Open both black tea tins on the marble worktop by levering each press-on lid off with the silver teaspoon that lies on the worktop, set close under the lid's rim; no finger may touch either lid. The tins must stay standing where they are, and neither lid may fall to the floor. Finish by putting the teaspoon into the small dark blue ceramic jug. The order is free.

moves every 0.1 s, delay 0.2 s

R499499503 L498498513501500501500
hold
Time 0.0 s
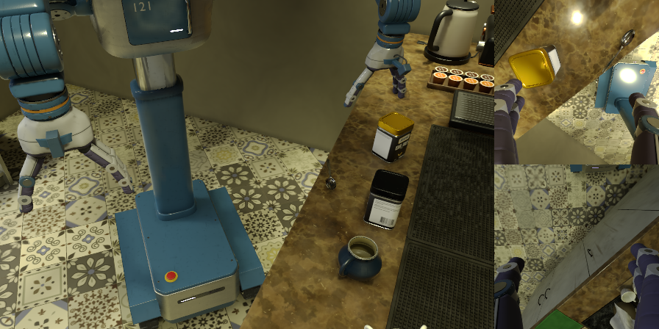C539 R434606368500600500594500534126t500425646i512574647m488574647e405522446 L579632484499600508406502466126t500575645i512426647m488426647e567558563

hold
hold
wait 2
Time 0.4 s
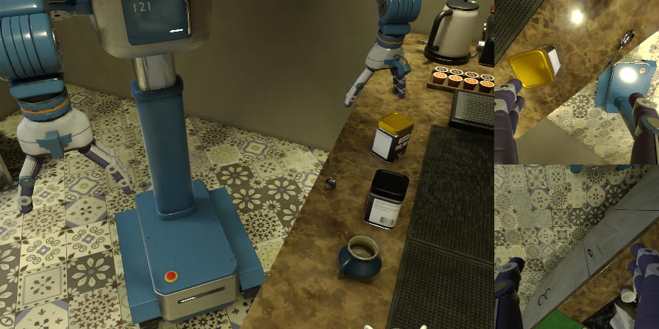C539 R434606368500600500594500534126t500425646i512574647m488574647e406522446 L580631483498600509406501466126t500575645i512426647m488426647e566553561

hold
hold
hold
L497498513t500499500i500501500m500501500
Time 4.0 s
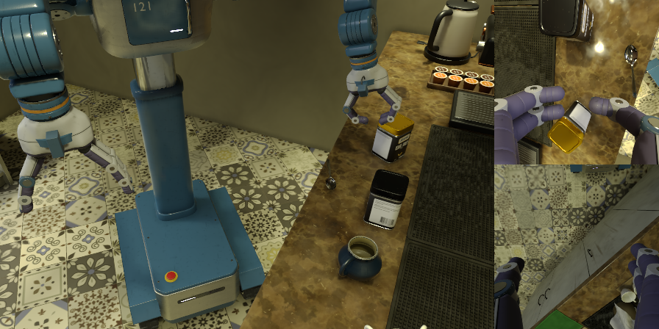C539 R434606368500600500594500534126t500425646i512574647m488574647e405522446 L574639458530591473426540553026t500522629i512479631m488479631e561533541

L480499474492542489500
L480492475491539490500
L477489478491538490500
L474490484492538491500
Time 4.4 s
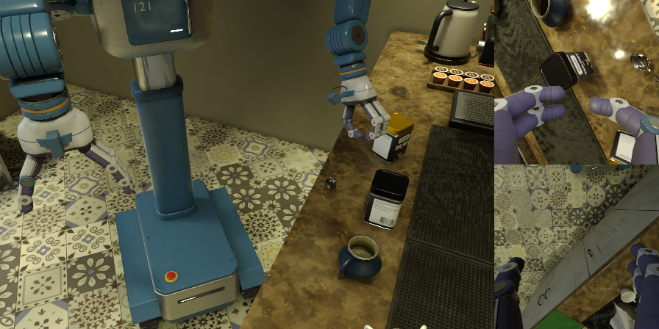C539 R434606368500600500594500534126t500425646i512574647m488574647e405522446 L564638443519583447476556579026t500522629i512479631m488479631e560533538

L471493492495539491500
L470496500497539491500
L470501508499538491500
L478495509498539496500
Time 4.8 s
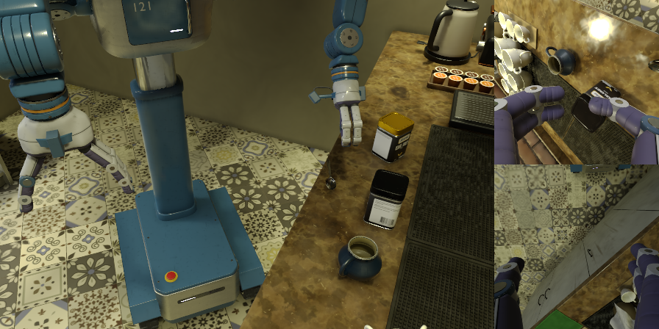C539 R434606368500600500594500534126t500425646i512574647m488574647e405522446 L552638438500578438523561576026t500522629i512479631m488479631e559532534

L471496524503541499500
L478505542510538493500
L493513550513534485500
L508516549513531481500
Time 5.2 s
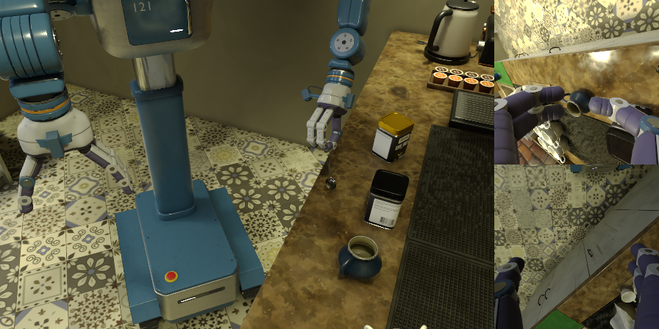C539 R434606368500600500594500534126t500425646i512574647m488574647e405522446 L538641442472582450565554553026t500522629i512479631m488479631e558532530

L511513544512528482500
L513511540511527484500
L514508537511525486500
L516506534510522487500
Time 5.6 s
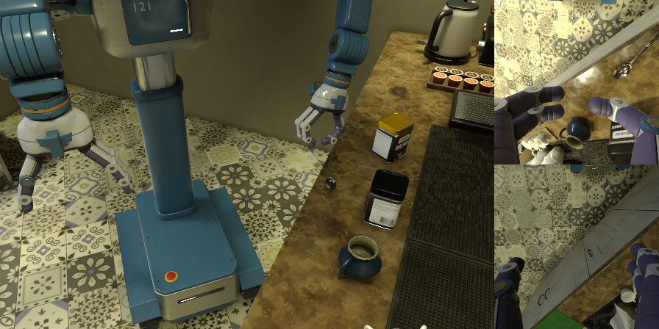C539 R434606368500600500594500534126t500425646i512574647m488574647e405522446 L542649459479596479593526525026t500522629i512479631m488479631e558531529

L517504529509518488500
L518503526508516489500
L516502522507513491500
L514500518506509492500
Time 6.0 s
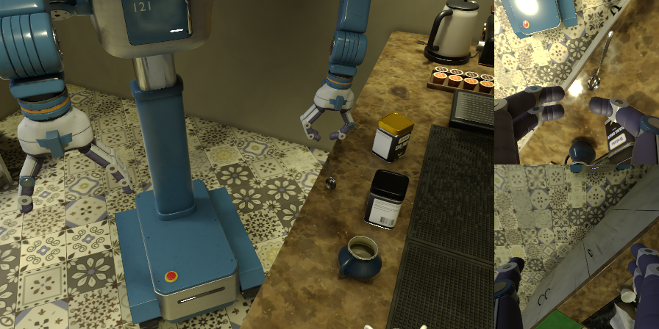C539 R434606368500600500594500534126t500425646i512574647m488574647e405522446 L549652467490599493599510504026t500522629i512479631m488479631e557531528

L511499515505506494500
L507499512504504496500
L503499510502502498500
hold
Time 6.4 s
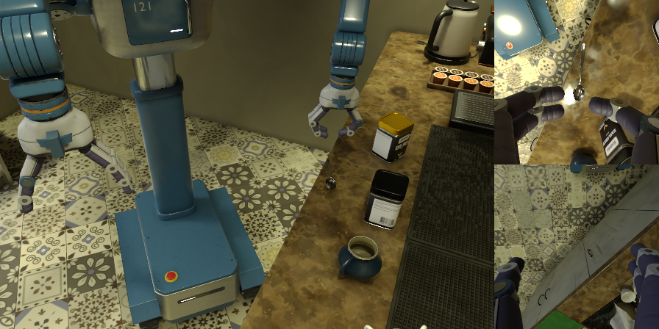C539 R434606368500600500594500534126t500425646i512574647m488574647e405522446 L554652471499600500600501494026t500522629i512479631m488479631e557531527

hold
hold
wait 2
L500499507
hold
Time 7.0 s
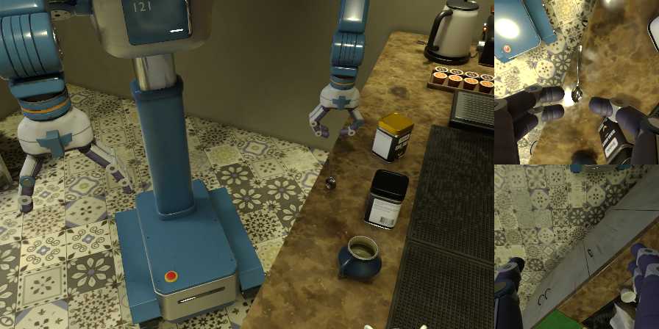C539 R434606368500600500594500534126t500425646i512574647m488574647e405522446 L554652471500600501600500493026t500522629i512479631m488479631e557531527

hold
L500499508
R499503503e506530483 L500503508e491503476
R499511503e506538483 L500511508e491510476
R499520503e506545483 L500519508e491517474
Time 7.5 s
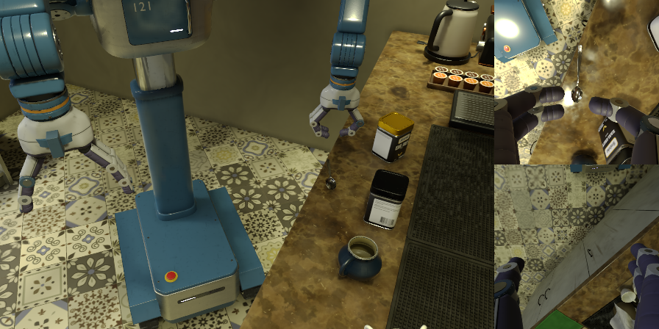C539 R434606368500600500594500534126t500425646i512574647m488574647e405523446 L554653471500600501600500493026t500522629i512479631m488479631e557531527

R499525503e506548483 L500524507e490520471
R499524503e506548483 L500523507e490520472
R499521503e506547483 L500520507e491520475
R499516503e506545484 L500516507e491518478
